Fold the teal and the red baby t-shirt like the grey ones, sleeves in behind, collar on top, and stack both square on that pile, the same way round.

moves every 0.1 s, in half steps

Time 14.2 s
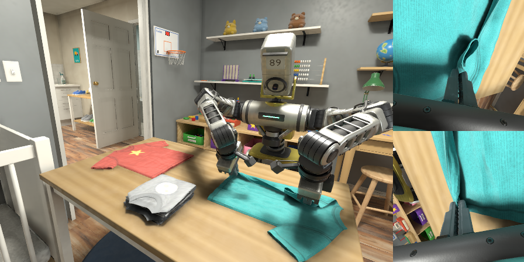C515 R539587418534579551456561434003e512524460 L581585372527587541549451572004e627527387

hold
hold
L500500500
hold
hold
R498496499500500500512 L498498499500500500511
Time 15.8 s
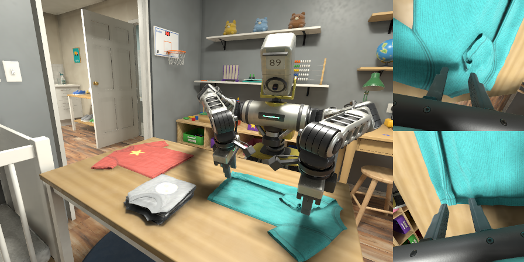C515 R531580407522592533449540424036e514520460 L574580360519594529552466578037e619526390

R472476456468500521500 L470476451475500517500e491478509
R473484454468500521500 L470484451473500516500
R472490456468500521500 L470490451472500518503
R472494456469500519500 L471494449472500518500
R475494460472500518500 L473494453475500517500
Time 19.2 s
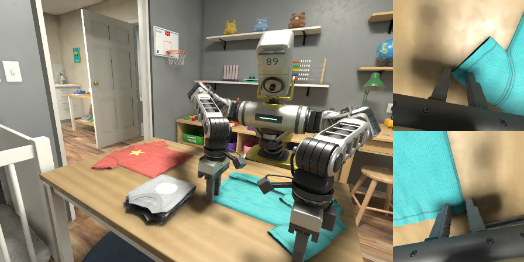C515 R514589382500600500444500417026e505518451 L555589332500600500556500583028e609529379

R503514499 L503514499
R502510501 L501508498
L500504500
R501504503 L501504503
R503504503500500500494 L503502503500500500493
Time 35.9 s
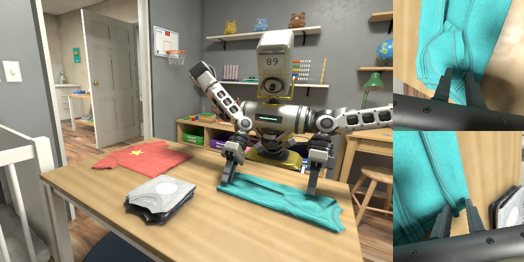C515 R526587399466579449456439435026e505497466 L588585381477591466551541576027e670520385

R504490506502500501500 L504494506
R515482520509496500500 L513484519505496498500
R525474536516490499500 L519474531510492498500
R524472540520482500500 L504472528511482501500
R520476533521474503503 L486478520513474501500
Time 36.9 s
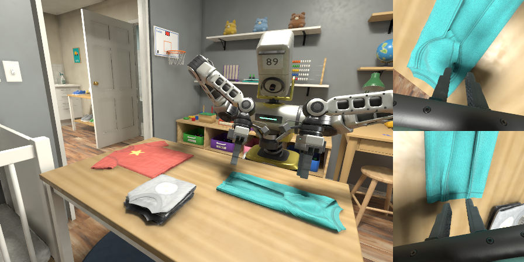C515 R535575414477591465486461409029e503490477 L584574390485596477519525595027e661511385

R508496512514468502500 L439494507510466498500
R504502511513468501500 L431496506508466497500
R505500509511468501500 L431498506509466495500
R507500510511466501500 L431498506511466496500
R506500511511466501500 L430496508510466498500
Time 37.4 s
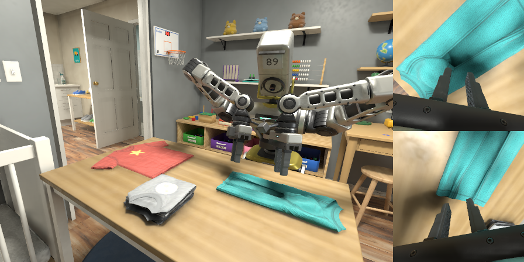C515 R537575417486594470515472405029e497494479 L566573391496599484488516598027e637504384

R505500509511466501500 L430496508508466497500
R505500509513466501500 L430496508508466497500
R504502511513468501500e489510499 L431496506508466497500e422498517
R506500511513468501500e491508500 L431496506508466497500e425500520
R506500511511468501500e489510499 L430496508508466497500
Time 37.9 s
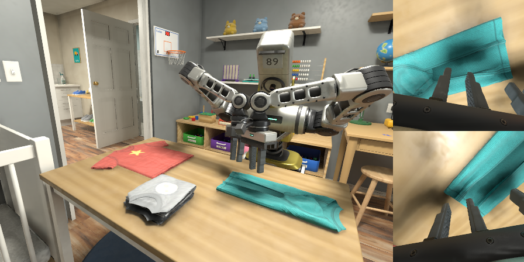C515 R538575420493597477544483412029e494497479 L548572394503600491457509590027e616503388

R505500509511466501500e487514499 L432498508509466495500
R505502503507464499500e487516499 L436506510506464496500
R498508499504466500500 L447516509502464490500
R497508497501466498500 L453520507501466489500
R498508495501466498500 L452520509501466489500
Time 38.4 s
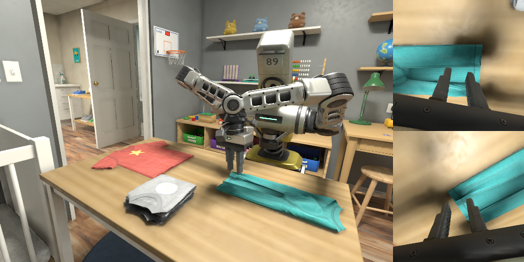C515 R539576421500598482569487429029e489502479 L532574396512599499431509572027e596508395

R498508495502466496500 L453518507501466489500
R497508497502468496500 L456518509500468491500
R498504499501480498500 L472512507500480496500
hold
hold
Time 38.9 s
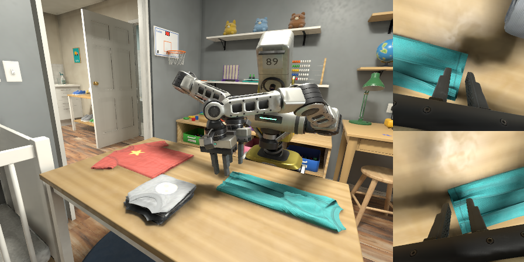C515 R538577420506598483583486446029e486506480 L523578398518598502418514556027e585516401

hold
R498520499503500503500 L499518497501500503500
R497538497504500506500 L498536495502500505500
R497546497504500506500e511506476 L499546493504500506500
R497542497502500505500e510504478 L498542495504500506500
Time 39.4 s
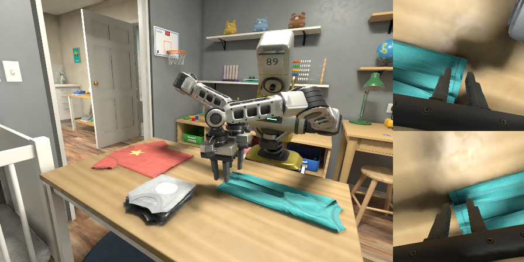C515 R538584419503599486583490445029e488508476 L523584397515599504418511556027e586518399

R498532499 L498534499503500503500
R498522499 L500522500
R500516500 L500516500
R500514500 L501514498
R500510500502500501497 L500510500
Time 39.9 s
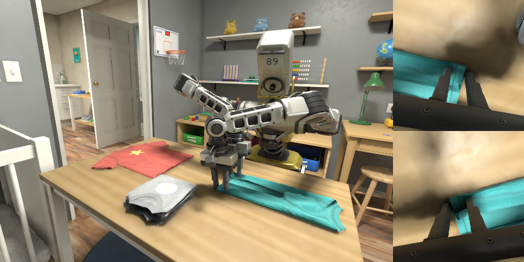C515 R538590419502599486583491445029e488509473 L523590397514599505417509556027e586521397

R500504500502500501509
R503502499 L503502499
R503502497500500500493 L503502497500500500495
R506502496 L504502495
R506502496500500500494 L506502496502500501493
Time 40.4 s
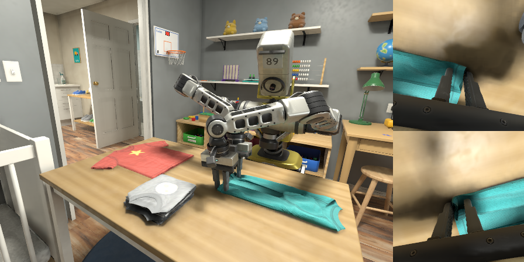C515 R538590419501599486583491445021e489510472 L523590396514599505417509556022e586521397

R504502495 L506502496
R504502495500500500494 L505504498500500500495
R507502494 L506504496
R506502496 L504504495
R503502497
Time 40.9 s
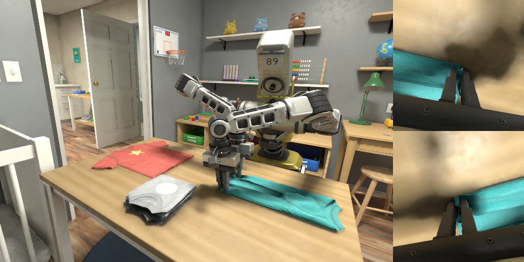C515 R540590418501599486583491445010e490509471 L525590395513599505417508556010e588520396

hold
R501502498500500500495 L503504499501500498495
R501502498500500500495 L503504499501500498495
hold
hold
hold
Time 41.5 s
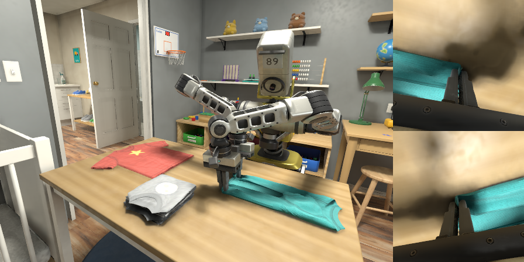C515 R540590417501599486583491445005e490509470 L525590395514599505417509556004e588520396

R500502500500500500490 L500504500500500500490
hold
hold
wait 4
R496492505 L495492502
R490480508 L490480508
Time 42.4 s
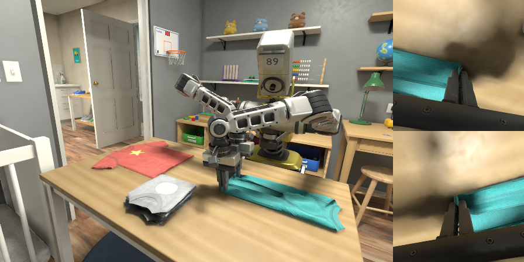C515 R540590418501599486583491445004e490509471 L525590395514599505417509556004e587520396

R485470509502500501500 L484470510502500501500
R484464510 L484466510501500503500
R482460510503502503500 L482462511503500503500
R481456513503502503500 L481456513503500503500
R480452515504500506500e501476527 L480450515504500506500
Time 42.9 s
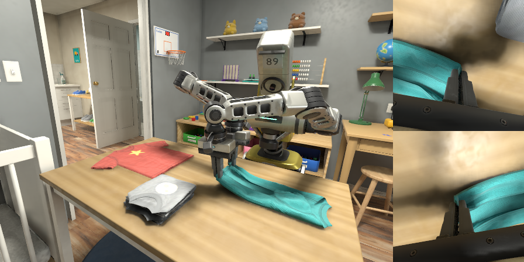C515 R534578421499599488583494444004e488506478 L520579399511599507417505556004e585518400

R478446514506500507500e505472527 L478446514504500506500
R481442513506500507500 L479442512504500506500
R482442511506502507500 L483442512506498507500
R485442509505502509500 L486442511505498509500
R488442508505500509500 L488442508503500508500
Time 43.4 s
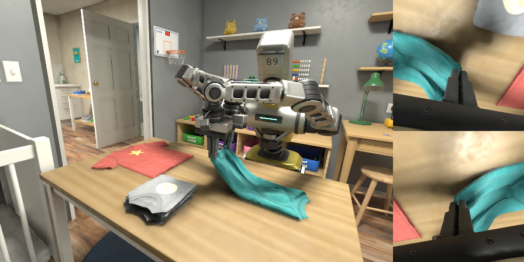C515 R530563424492599493583503444004e489500484 L515563402504599511417497555004e584513403

R490442508504500506500 L490442507504500506500
R493446506504500506500e515476511 L491444505505500504500
R497466503 L494466504503500503500
L497490501
hold
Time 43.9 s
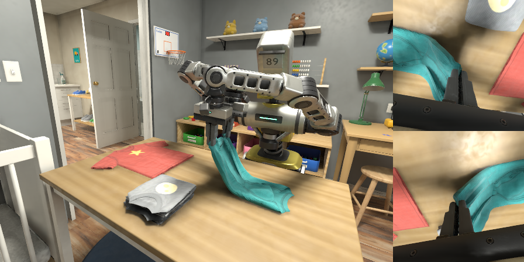C515 R528553425488599495583507444004e492495486 L513554403501599514417493555004e583511407

hold
R500500500
L500500500
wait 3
R503500499 L503500497
R519502487502502501500 L519502487501500503500
R539504474503502503500 L538502476503500503500
R550506468505500504500 L551504466505500504500
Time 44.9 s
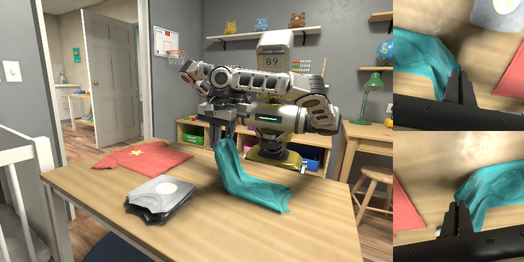C515 R532554422487599496582508444004e495494481 L517554400500599514417492555004e588509402

R551506466503500503500 L551506466503500503500e561482458
R553506465501500503500 L553506465503500503500
R557506462502500505500e556492451 L557506462503500503500
R558508461e560496451 L558508461503500503500
R558512461503500503500e558502452 L558512461503500503500
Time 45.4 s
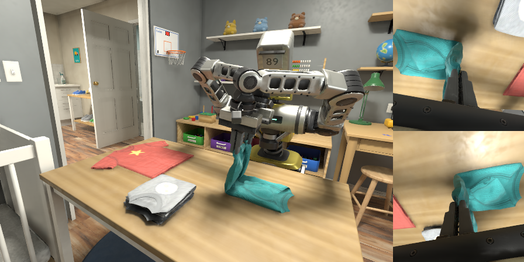C515 R547556413483599499582513444004e509493467 L532556390496598517417487555004e606506391

R557520462503500503500 L557518462503498503500
R557526462503500503500 L557526462503498503500
R553534465501500503500 L554534463503500503500
R551540466501500503500 L551540466503500503500
R547542469502500505500 L547542469503500503500
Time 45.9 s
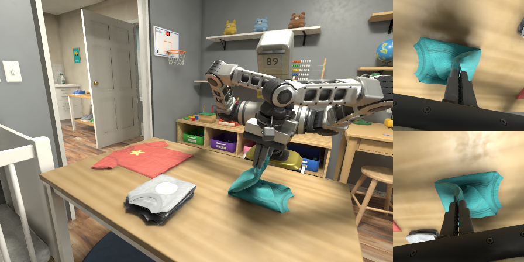C515 R562563403480598501581517444004e524498454 L547563381492598520417483554004e622509382

R544544472502500505500 L542544471
R538548476503500503500 L536548475503500503500
R532550479501500503500 L532550477503500503500
R525550483501500503500 L526550481502500505500
R521548488503500503500 L519550487502500505500
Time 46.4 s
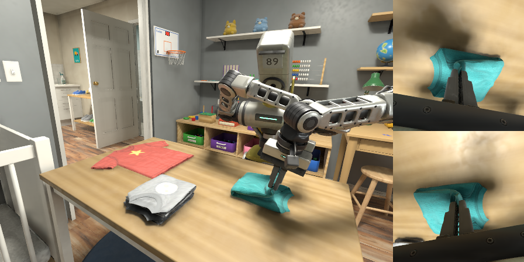C515 R572576396477597503581521445004e535507445 L557576374489597522418479554004e633516378

R515550491503500503500e517542477 L515550491e517518492
R510546493502500505500e508544477 L510546492503498503500e511516496
R506528496e504530486 L504526495
L503508499
L500500500
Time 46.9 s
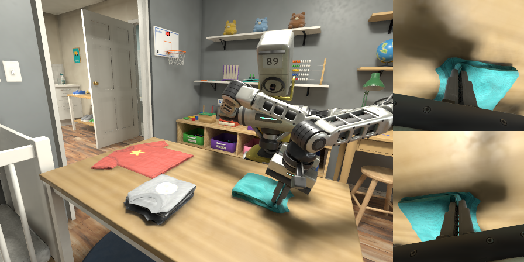C515 R574585395474596505580524445004e538515440 L559585372486596524418476552004e635520376

hold
hold
hold
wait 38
R500498500501500498510 L503498499500500500510
R503496499499500497518 L503498497500500500518
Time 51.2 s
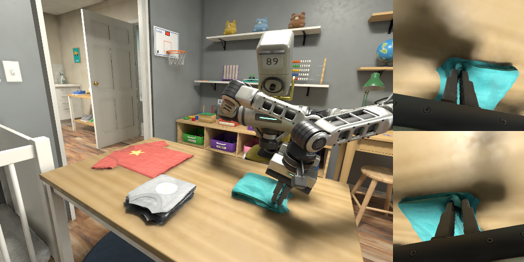C515 R574585395475597505580524445022e538515441 L559585372487596523418476552020e635520376

R503496497 L503496497
R503494497498502499500 L503494497
R502484501494512499500 L503484499
R501474503489522499500 L501474498498500499500
R502470505487528499500 L500470500
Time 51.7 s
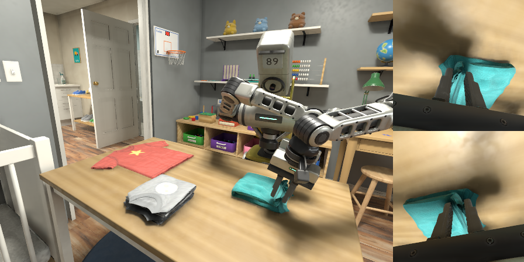C515 R575581395476597502574519435022e537512442 L560581372487597523418477553022e636519377

R502472505487530499512 L502472501499500497512
R502478505487530499500 L500476500499500497500
R502482505488530497500 L500480500498500495500
R502486505488530497500 L500486500
R503490508488532497500 L500490500497500497500
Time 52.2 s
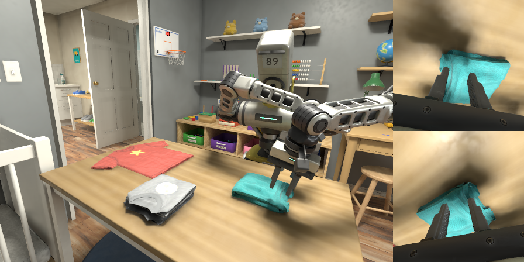C515 R575575396478597497552509415034e536507445 L560576372490597521418480553034e635516378

R503492508488532497500 L500492500497498497500
R501494507488532497500e500478513
R500498509488532497500 L500498500499500497500
R502498510486532496500 L500498500498500495500
R501498512487534494500 L497498503496498494500
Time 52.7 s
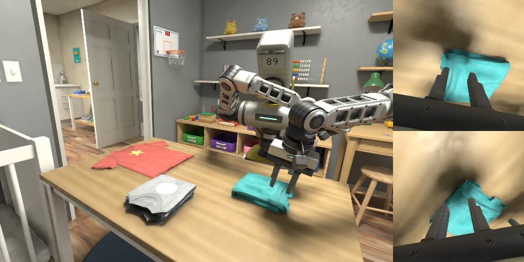C515 R576574399479597492524497403034e535501448 L560574372493598519416484552034e634514379

R500498515487534494500 L496498505496498494500
R497496516485534493500 L495496506498498495500
R496494518485534493500 L494494508496496494500
R495494520486536491500 L491492511497496492500
R495494520488536492500 L491494511497498492500
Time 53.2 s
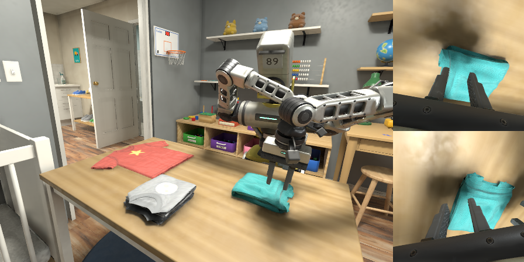C515 R575573403482597486495485401034e533495453 L558573374498599516414490551034e629512380

R495494520488536492500 L491494511497498492500
R495496520489536491500 L490496513496496494500
R493496519489536491500e496474527 L490496513496496494500
R492498518489536491500e498474528 L491498511497496492500
R492500516490536489500e495478524 L492498512499496493500
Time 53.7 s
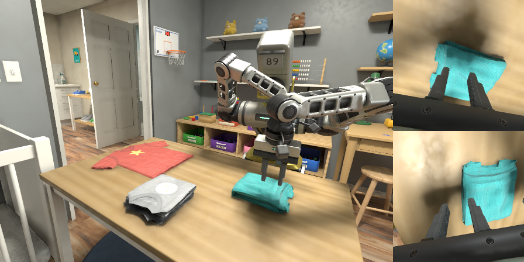C515 R573572409485597481457476413034e531489460 L556572377505599513412498548034e624510382

R492500516491536487500 L491500511498496495500
R492500516492534490500 L491502511496496494500
R492500516492534490500 L492502512496496494500
R492500516492536488500 L491500514496496494500
R491500516492536488500 L491500514496496494500
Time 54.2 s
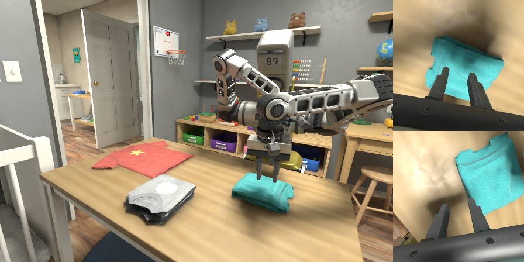C515 R572572413489597477429476434034e530484466 L553572381510599511410505544034e619508384

R491502516492534488500 L491502516496496494500
R491502516492534488500 L491502514498496495500
R490500513494536489500 L491500514498494495500
R488500512495536487500 L491502514498494495500
R489502510495534487500 L491502514496496494500
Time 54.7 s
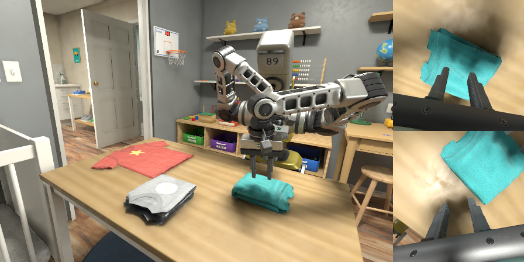C515 R569572416492596475410482459034e529480472 L551573384515599509409510540034e614507386

R491502511495534487500 L491502514495496496500
R491502511495534487500e508486526 L491500514497496497500
R489502510495534487500e507488523 L493502515497496497500
R489502510495536487500e491496514 L493502515497494497500
R490502508495536487500e485498509 L491504514495494496500
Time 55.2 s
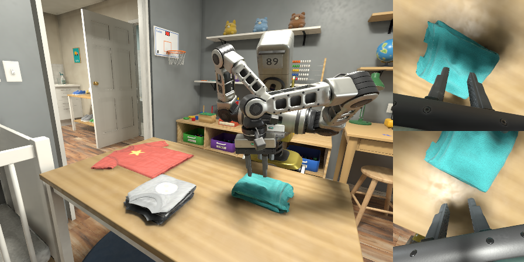C515 R566573419495596472400494495034e529477477 L549573388519598506408515535034e610507388

R490504508496534485500e487498509 L492504512497496497500
R490504508498534486500e483500508 L492504512497496497500
R490504508497534488500e481504507 L493504515497496497500
R490504508498534486500e478504505 L493504515497496497500
R490504507498534486500e485500509 L493504515497496497500
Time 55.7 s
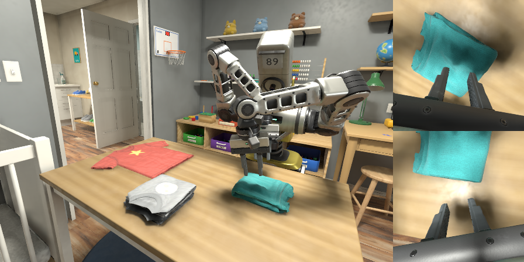C515 R563574422499595470404508527034e525478479 L547574392522598504407519531034e606506390

R490504507498532486500e490500508 L493504510497496497500
R494502504499520493500e491500505 L497502507
R497500501499508497500 L498500504498498499500
L500500500
L501500498500500500500
